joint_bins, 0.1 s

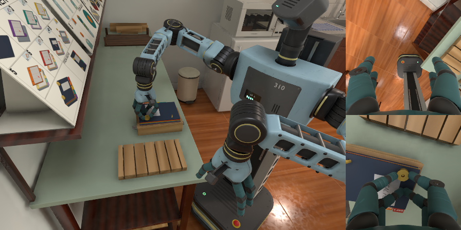R joints -34 106 31 116 -80 81 -130, 409 -352 887, 0 0 -100, 96 -27 0, 18, tips 18 -18 130, 19 16 131, -19 5 126, -19 -5 126. L joints 99 30 -82 87 -83 103 -32, 501 114 982, 0 0 -100, 0 -100 0, 112, tips 19 66 131, 19 -66 131, -19 -66 131, -19 66 131. Torso joints 603. Base. Camera 816 231 1449, -55 -56 -62, -74 67 6

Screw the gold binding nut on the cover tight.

128 127 129 131 126 129 161 6 128 128 128 128 128 128 128 128 128 128 128 128 128 128 128 128 128 128 128 255 128 128 128 128 128 128 128 128 128 128 128 128 128 128 128 128
